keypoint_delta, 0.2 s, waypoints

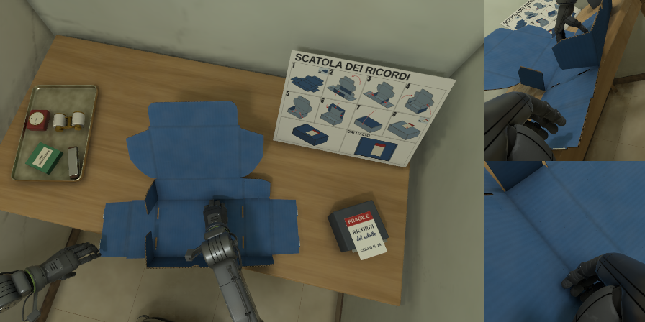R -94 975 157, 0 100 2, -22 -2 98, 71, tips 12 -2 104, 18 81 105, 3 81 105, -10 81 102, -24 81 89. L -444 954 37, 16 98 12, -77 20 -61, 75, tips 12 4 104, 17 -83 105, 4 -83 105, -11 -83 103, -23 -82 89. Base. Camera 1769, -1 94 33, 100 1 0

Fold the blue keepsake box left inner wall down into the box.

R500506499501500496499500505t501499500i500500500m500502501r500501500l500500500 L467532497514501511510494498t500500500i500500500m499500500r500501500l500499499
